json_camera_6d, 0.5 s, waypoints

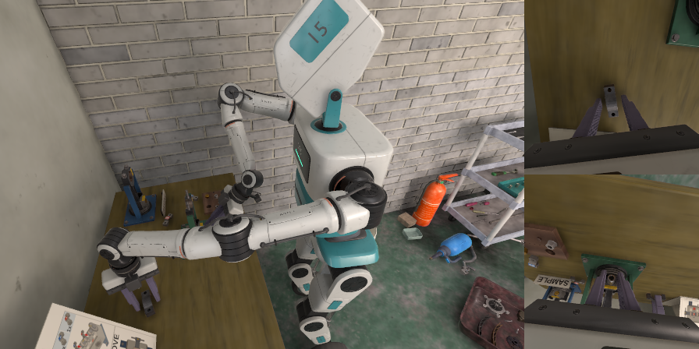R -197 196 985, -64 70 33, 25 59 -77, 25. L -344 377 794, 4 81 58, 88 -31 37, 46. Base. Camera 1648, -2 -79 -61
{"right": {"position": [-0.197, 0.196, 0.985], "rotation": [0.730, 0.403, 0.552, 0.250, 0.593, -0.765], "gripper": 0.025}, "left": {"position": [-0.344, 0.377, 0.794], "rotation": [-0.482, -0.493, 0.725, 0.875, -0.311, 0.371], "gripper": 0.046}, "base": [0.000, 0.000, 0.000]}

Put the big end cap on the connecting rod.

{"right": {"position": [-0.197, 0.196, 0.985], "rotation": [0.730, 0.404, 0.551, 0.250, 0.593, -0.765], "gripper": 0.025}, "left": {"position": [-0.345, 0.381, 0.796], "rotation": [-0.478, -0.494, 0.726, 0.877, -0.306, 0.370], "gripper": 0.046}, "base": [0.000, 0.000, 0.000]}
